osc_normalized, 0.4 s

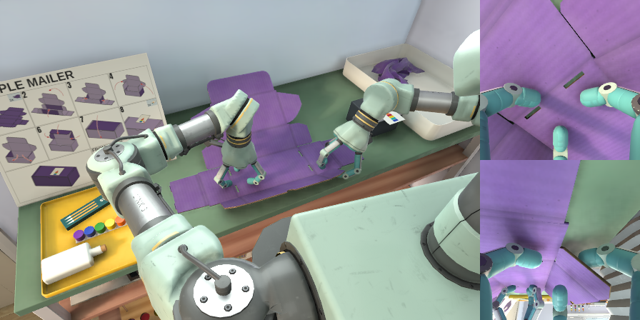R 442 -152 20, -15 55 -82, -94 17 29, 45, tips 0 -30 133, 27 15 133, -26 15 133. L 482 90 3, 1 0 -100, 99 -12 1, 48, tips 0 33 133, 28 -16 133, -28 -15 133. Base. Camera -54 230 665, 67 -18 -73, -26 -97 0

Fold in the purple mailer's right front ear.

[0.128, 0.160, 0.129, 0.000, 0.000, 0.000, 0.37, 0.000, 0.000, 0.000, 0.000, 0.000, 0.000, 0.000, 0.000, 0.000, 0.000, 0.000, 0.000, 0.000, 0.000, 0.000, 0.32, 0.000, 0.000, 0.000, 0.000, 0.000, 0.000, 0.000, 0.000, 0.000, 0.000, 0.000, 0.000]
